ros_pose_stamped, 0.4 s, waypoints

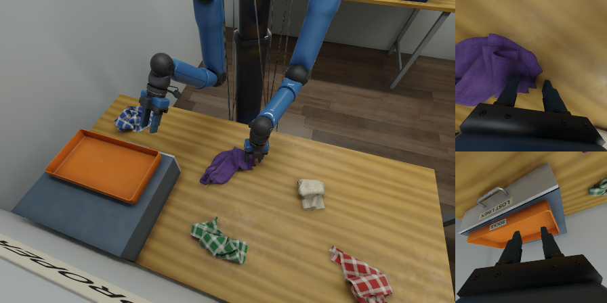R 339 -487 256, 43 -44 -79, 72 69 0, 40. L 416 -103 30, -1 -8 -100, 15 98 -8, 49. Base. Camera 900 -262 885, -54 5 -84, 16 99 -4
right_pose: {position: {x: 0.3390, y: -0.4867, z: 0.2563}, orientation: {x: 0.372, y: 0.869, z: -0.127, w: 0.301}}
right_gripper: {position: 0.0400}
left_pose: {position: {x: 0.4159, y: -0.1031, z: 0.0303}, orientation: {x: -0.076, y: -0.996, z: 0.042, w: 0.003}}
left_gripper: {position: 0.0488}
base: {forward: 0.0000, left: 0.0000, turn_left: 0.000}

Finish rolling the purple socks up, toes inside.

left_pose: {position: {x: 0.4190, y: -0.1029, z: 0.0219}, orientation: {x: -0.076, y: -0.996, z: 0.041, w: 0.003}}
base: {forward: 0.0000, left: -0.0001, turn_left: 0.000}
